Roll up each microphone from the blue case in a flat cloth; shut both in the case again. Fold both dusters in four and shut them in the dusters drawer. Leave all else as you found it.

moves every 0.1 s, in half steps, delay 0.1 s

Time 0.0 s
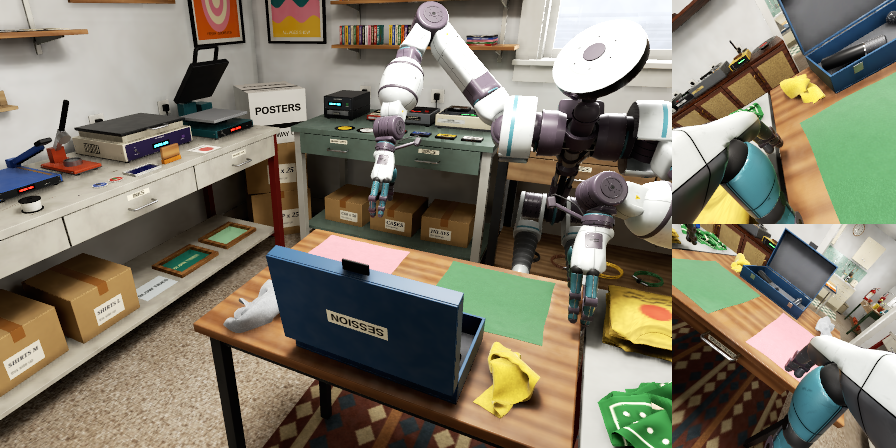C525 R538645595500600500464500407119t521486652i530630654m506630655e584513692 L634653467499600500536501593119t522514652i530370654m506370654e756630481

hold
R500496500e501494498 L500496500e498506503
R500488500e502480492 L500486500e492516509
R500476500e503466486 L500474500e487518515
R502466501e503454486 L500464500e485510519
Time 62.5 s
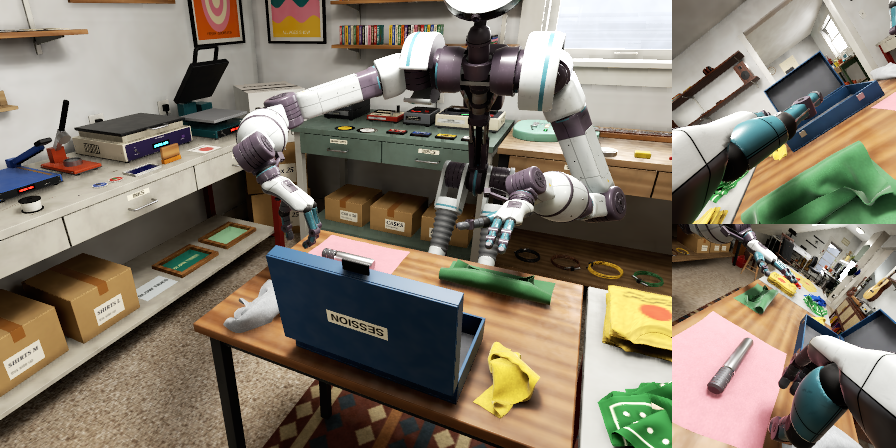C525 R475637521500600500584500446044t521526653i530590655m506590654e455578643 L602646503477587455540550577068t626408581i537325623m506314629e720652600

Lt511516493
Lt511517492
L501504502t510517492
L501508502t508518492
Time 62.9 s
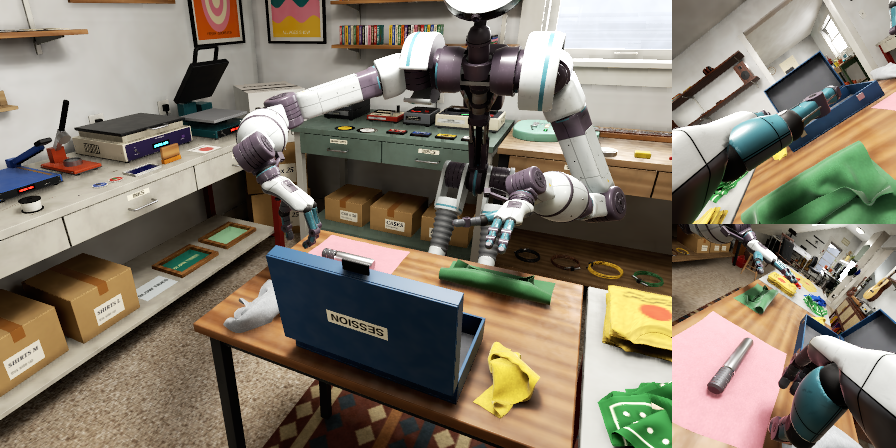C525 R475637521500600500584500446044t521526653i530590655m506590654e455578643 L602646503477587455540550577089t641429573i537325623m506314629e720652600

L502518504t507517492
L503530505t506518492
L505542509t505519492
L506550512501500502500t504519491
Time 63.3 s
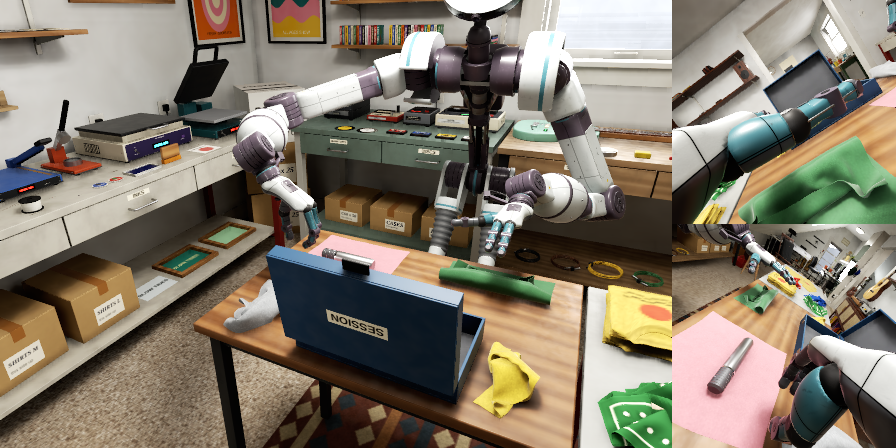C525 R475637521500600500584500446044t521526653i530590655m506590654e455578643 L602650503477587455540550577111t651451563i537325623m506314629e721652603

L506554512t503519491
L506558512t502519490e507496539
L506554511t501519490e506498533
L506548511t500517490e503498532
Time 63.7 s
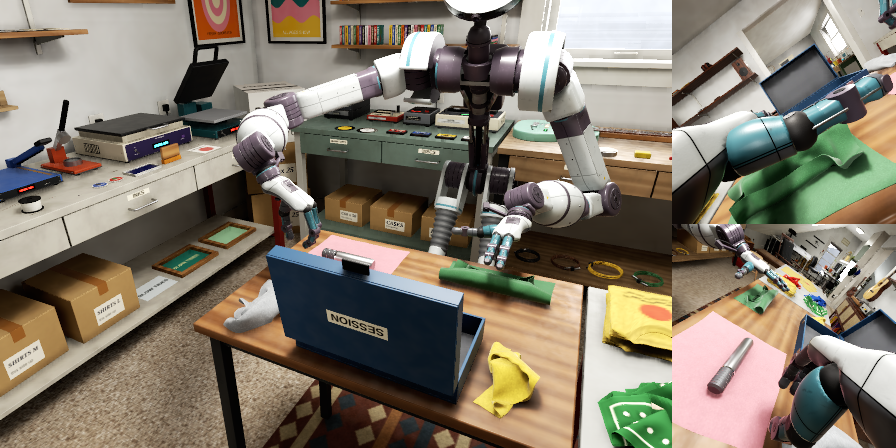C525 R475637521500600500584500446044t521526653i530590655m506590654e455578643 L603660506477587456540550577119t655475552i537325623m506314629e722652611

L504538507t500512493e499500525
L503526505t499510495e500500518
L502514504t499508497e500500509
Lt499507497e500500504
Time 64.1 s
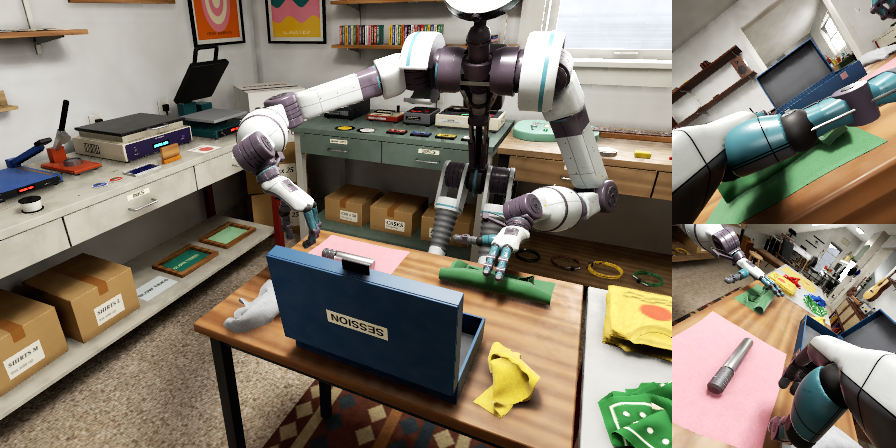C525 R475637521500600500584500446044t521526653i530590655m506590654e455578643 L604668507477587456540550577119t656490543i537325623m506314629e722652616

L500500500t499506497
Lt499505497
hold
hold
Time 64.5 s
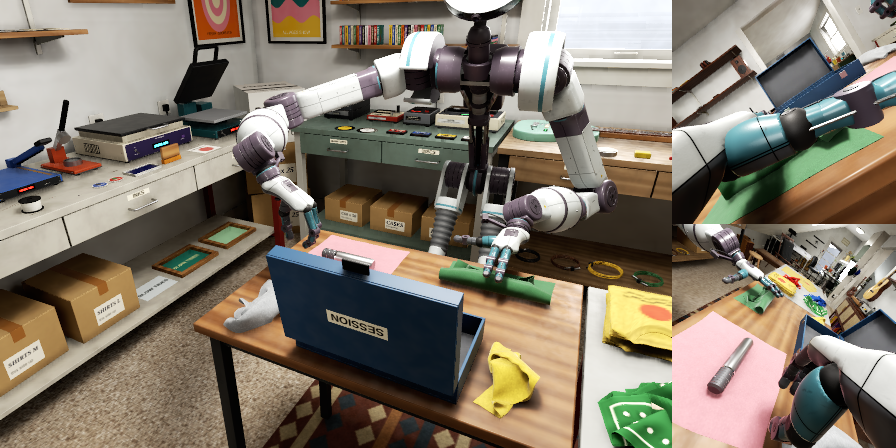C525 R475637521500600500584500446044t521526653i530590655m506590654e455578643 L604669508477587456540550577119t655496541i537325623m506314629e722651617

hold
L500502500
L500504500
L500506500
L500508500
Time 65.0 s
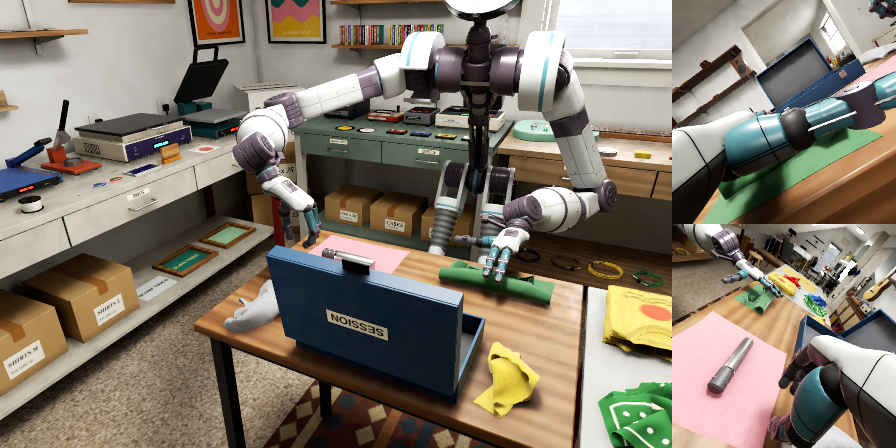C525 R475637521500600500584500446044t521526653i530590655m506590654e455578643 L604669508477587456540550577119t654498540i537325623m506314629e722652617

L500510500
L500510500
L500510500
L500510500500498500500
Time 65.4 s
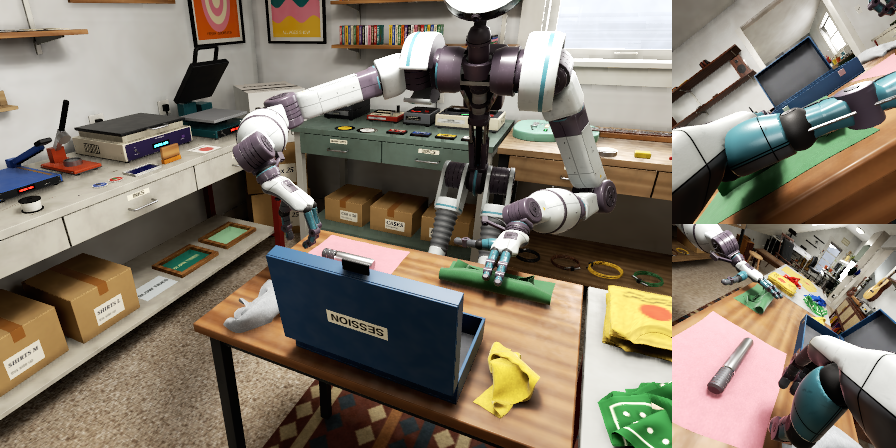C525 R475637521500600500584500446044t521526653i530590655m506590654e455578643 L604671507477587456540550577119t654498540i537325623m506314629e722652618

L500510500
L500510500
L502510499
L500510500
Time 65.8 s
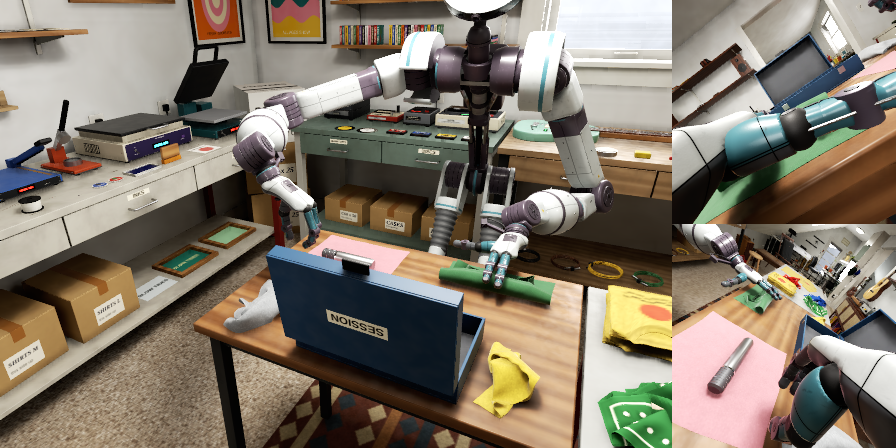C525 R475637521500600500584500446044t521526653i530590655m506590654e455578643 L604673507477587456539550577119t654498540i537325623m506314629e721652619

L500510500
L500508500
L500508500
hold
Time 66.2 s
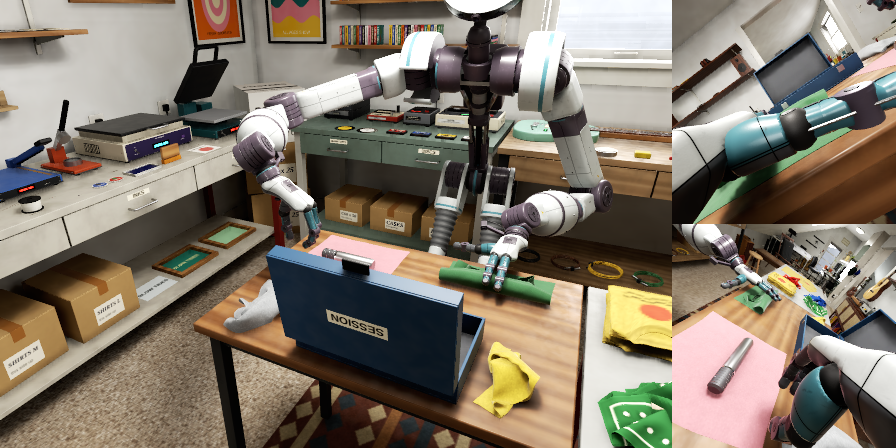C525 R475637521500600500584500446044t521526653i530590655m506590654e455578643 L604675507477586455539550577119t654498540i537325622m506314629e720652620

L500500500i500502502
Li500503503
Li500504504
hold
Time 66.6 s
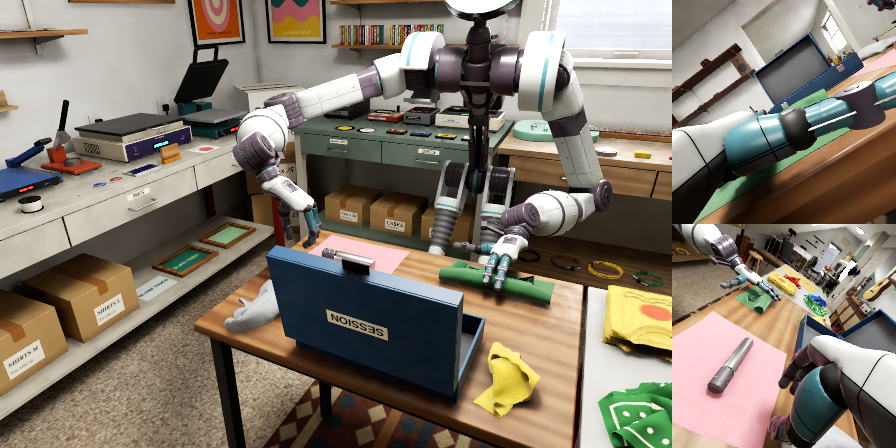C525 R475637521500600500584500446044t521526653i530590655m506590654e455578643 L604675507477586455539550577119t654498540i537326623m506314629e720652620

hold
Li500501501
Li500501502
L499502498i500502502
L498502496i500501502
L496504493
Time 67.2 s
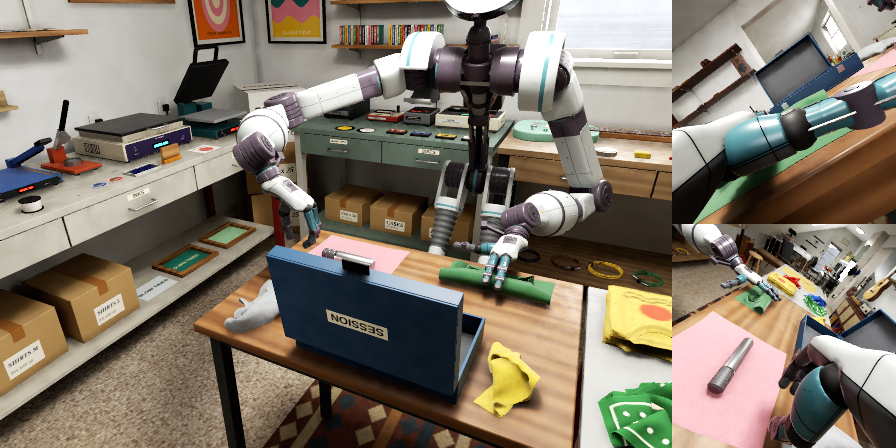C525 R475637521500600500584500446044t521526653i530590655m506590654e455578643 L604674507477586455539550577119t654498540i537325623m506314629e720652620

L494504489i500501501
L492506484i501498497
L491506482i501497496
L490506480
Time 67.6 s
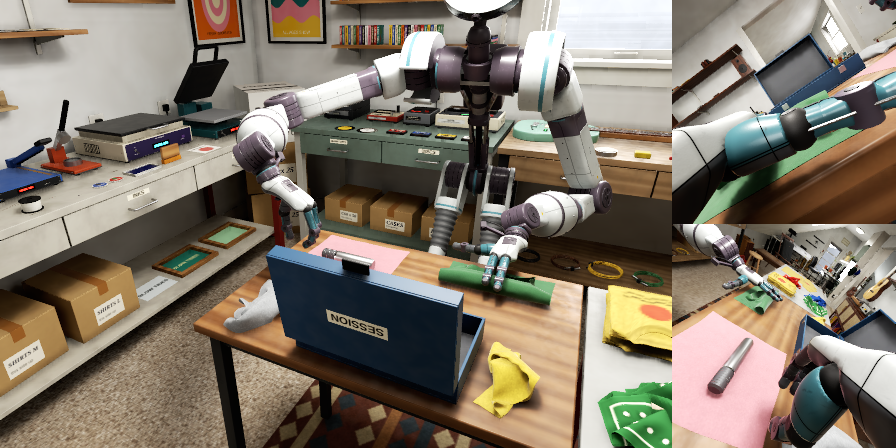C525 R475637522500600500584500446044t521526653i530590655m506590654e455578643 L603674505476586455539551577119t654498540i537324621m506314629e719653618

L492504480i500497496
L492504480i500497496
L490504480i500498497
L489502479i500500499
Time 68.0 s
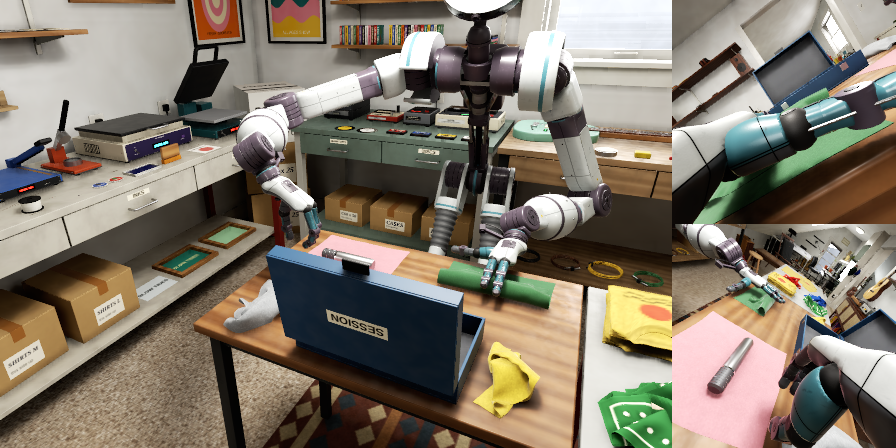C525 R475637521500600500584500446044t521526653i530590655m506590654e455578643 L601675502477586455539550577119t654498540i538321618m506314629e717654615

L490502480
L490504480i500497496
L490506480i500497496
L490504480i500497496
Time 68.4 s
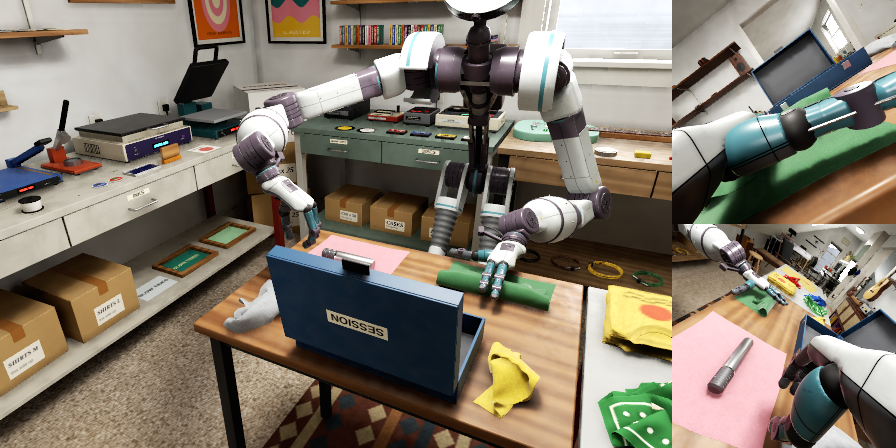C525 R475637521500600500584500446044t521526653i530590655m506590654e455578643 L599675498477587455539550577119t654498540i537321618m506314629e715655611

L490500480500502500500i500500499
L491502482i500500501
L492502484
L494502488i500501501
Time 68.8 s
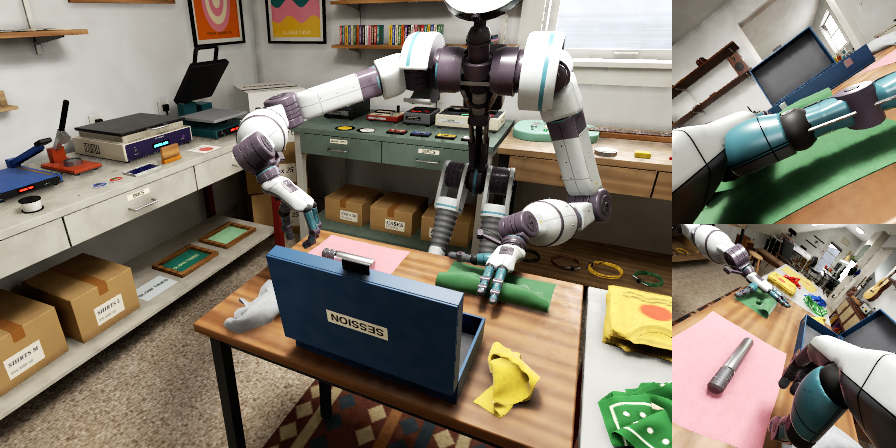C525 R475637521500600500584500446044t521526653i530590655m506590654e455578643 L597676494477587456540550577119t654498540i537321618m506314629e713656607

L495500491i500504505
hold
hold
hold
